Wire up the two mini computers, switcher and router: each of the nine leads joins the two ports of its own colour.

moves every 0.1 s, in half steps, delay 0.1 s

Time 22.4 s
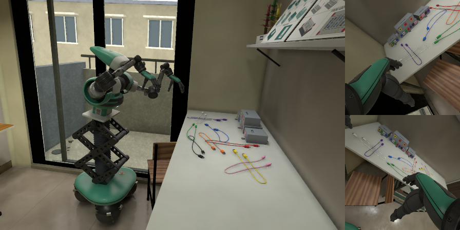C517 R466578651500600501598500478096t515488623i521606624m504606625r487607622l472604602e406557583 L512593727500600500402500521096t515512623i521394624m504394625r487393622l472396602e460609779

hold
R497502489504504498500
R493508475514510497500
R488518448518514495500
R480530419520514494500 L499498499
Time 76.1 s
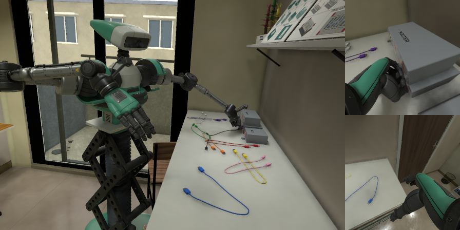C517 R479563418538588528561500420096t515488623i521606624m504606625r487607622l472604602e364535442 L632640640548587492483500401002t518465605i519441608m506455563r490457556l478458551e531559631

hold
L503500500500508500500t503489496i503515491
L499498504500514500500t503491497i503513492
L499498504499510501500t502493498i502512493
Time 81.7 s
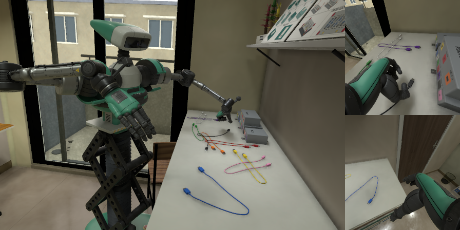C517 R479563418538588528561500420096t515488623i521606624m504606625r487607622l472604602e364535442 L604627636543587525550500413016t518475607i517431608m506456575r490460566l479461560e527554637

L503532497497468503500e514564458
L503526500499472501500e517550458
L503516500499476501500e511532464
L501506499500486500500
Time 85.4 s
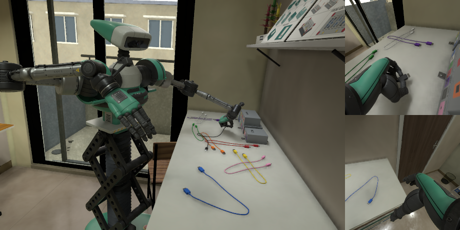C517 R479563418538588529561500420096t515488623i521606624m504606625r487607622l472604602e364535442 L606635638535588532568500426004t517467606i518440608m506456568r491460560l479460554e531567627

L490456499500534500500t500496499i501506498m500500497r499499498
L499468501500534500500m500499498l500499498
L507476504500536500500t501496498m500499498r500499498
L514486508501536499500t501497499i501505498
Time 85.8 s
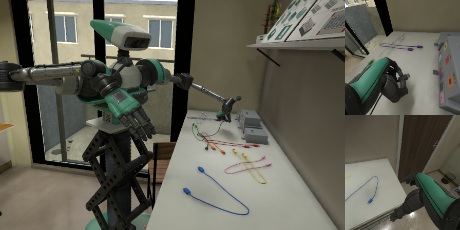C517 R479563418538588529561500420096t515488623i521606624m504606625r487607622l472604602e364535442 L603625637542588522547500412004t517467606i518440608m507456565r490459558l479459552e524558639

L517494511501534499500t501499499i501503498m500500501r500499500
L523502513500534500500m500500502r500499501l500501502
L529508513500534500500m500501503r500500502
L533516514499534499500r500500502l500501502
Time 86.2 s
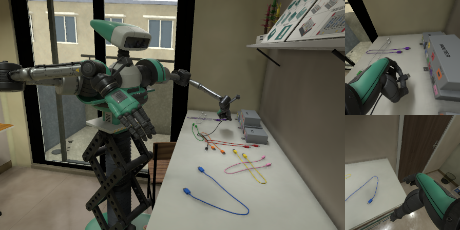C517 R479563418538588529561500420096t515488623i521606624m504606625r487607622l472604602e364535442 L607624639547588511522501403004t518467606i518440608m506455565r490458558l479459552e520553644

L536524514500534497500
L537530513500534497500
L539534508499534499500t499498499i500504498m500500501
L537540507500534500500t500498499
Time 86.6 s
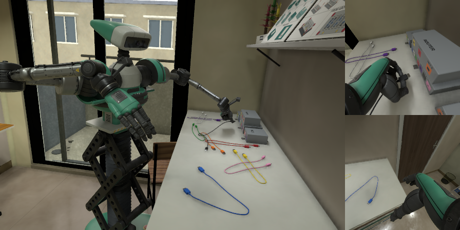C517 R479563418538588528561500420096t515488623i521606624m504606625r487607622l472604602e364535442 L615629641549587499497500400004t518467606i519440608m506456567r490458560l478460554e519553645

L536542506501530499500t500497499i501505498m500499499r500500499
L530536503500524497500l500499499
L521528501499518499500
L511516500500510500500m500500499
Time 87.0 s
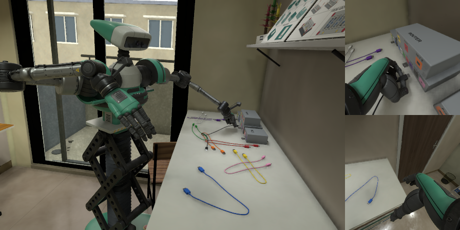C517 R479563418538588528561500420096t515488623i521606624m504606625r487607622l472604602e364535442 L623637642547587488474500403004t517467606i518440608m506456566r490458559l478460554e521557643

Lt500498499i500504498
Li500503498m500501501r500500501l501500501
Ll501501501
L501498501m500500502
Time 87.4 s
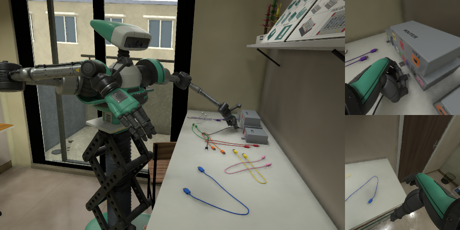C517 R479563418538588528561500420096t515488623i521606624m504606625r487607622l472604602e364535442 L624639642547587486470500405004t517467606i518440608m507456566r490458559l478459553e521558642

L504498501500498497500
L510496501500494497500
L513496501499492499500
L511496500499492499500
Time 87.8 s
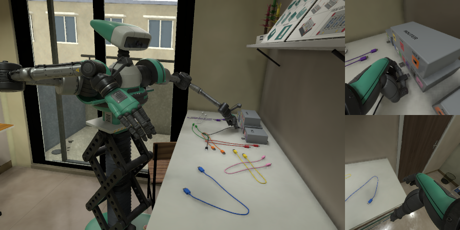C517 R479563418538588528561500420096t515488623i521606624m504606625r487607622l472604602e364535442 L625639642548587487472501404004t517467606i518440608m507456568r490458560l479460554e522559642

L507498498
hold
hold
hold
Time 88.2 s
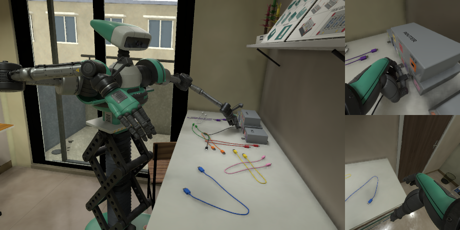C517 R479563418538588528561500420096t515488623i521606624m504606625r487607622l472604602e364535442 L627638642549586488475500403004t517467606i518440608m507456568r490458560l479460554e523561640

L501498499500502500500
L504496498501504501500
L506496500501504501500
hold
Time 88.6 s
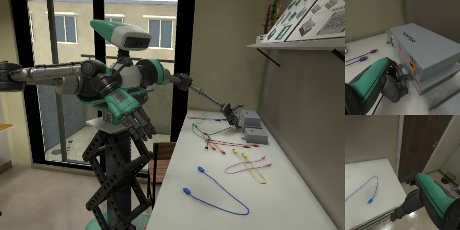C517 R479563418538588528561500420096t515488623i521606624m504606625r487607622l472604602e364535442 L627638642548587488474501404004t517467606i518440608m507456568r490458560l479460554e523560640

L503500500
L504500498
L507500498
hold
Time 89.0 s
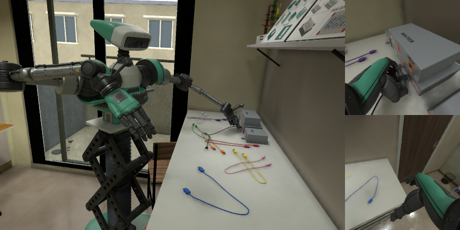C517 R479563418538588528561500420096t515488623i521606624m504606625r487607622l472604602e364535442 L628638642548587487473501404004t517467606i518440608m507456568r490458560l479460554e523561640

L504500498
hold
Li501504499
Lm500500499
